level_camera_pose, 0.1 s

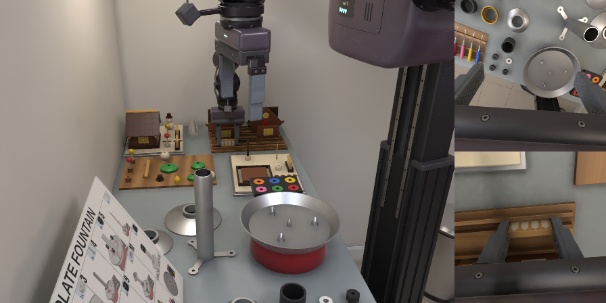R -2 630 1392, 0 100 0, -99 0 -10, 49. L 20 238 688, 0 100 0, -36 0 93, 110. Base. Camera 665, 0 43 90, 100 0 0
R500657598500600500401500490049 L505560422500600500464500593110 B500500500

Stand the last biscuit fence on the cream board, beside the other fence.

R500657598500600500401500490047
